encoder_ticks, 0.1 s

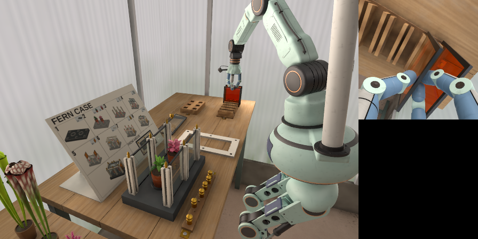R joints 53 32 94 9 48 32, 300 -428 133, 0 -1 -100, -1 -100 1, 7, tips 0 -11 147, 10 6 147, -10 6 148. Torso joints 250. Base. Camera 99 879 504, 37 -83 -42, -92 -40 -2
2655,2413,3122,2154,2597,2407,7,0,-11,147,10,6,147,-10,6,148,250,0,0,2048

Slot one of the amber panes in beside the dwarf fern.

2655,2413,3121,2154,2597,2407,0,0,-7,144,4,2,144,-2,1,144,250,0,0,2048
